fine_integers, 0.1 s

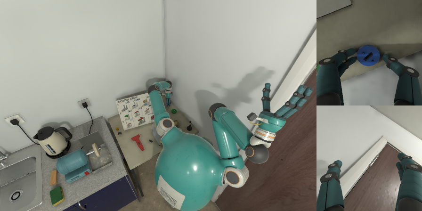R 129 -207 1682, 63 14 77, -56 -61 57, 126, tips 0 -75 146, 12 74 147, -12 74 147. L 481 567 867, 0 0 -100, 77 64 0, 63, tips 0 41 145, 12 -40 147, -12 -40 147. Base. Camera -437 -181 2045, 50 49 -72, 66 -75 -5
12860,-20727,168180,6901,5218,21670,12610,0,-7489,14558,1151,7369,14672,-1151,7369,14672,48112,56651,86653,-13289,-28445,69,6331,0,4061,14535,1152,-3970,14664,-1151,-3990,14660,0,0,0

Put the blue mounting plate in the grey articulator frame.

12882,-20719,168170,6904,5218,21670,12610,0,-7487,14560,1151,7360,14675,-1151,7360,14675,48075,56622,86454,-13290,-28440,61,6240,0,3872,14535,1151,-3768,14668,-1152,-3790,14658,-3,-6,-1
